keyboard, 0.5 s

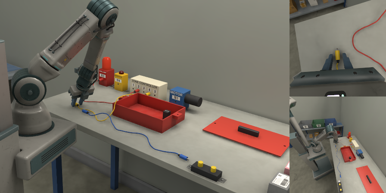R -304 654 1563, -32 86 39, 78 0 63, 31. Base. Camera 1470, 2 36 93, 100 -5 0

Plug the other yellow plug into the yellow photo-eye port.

> f2 x31
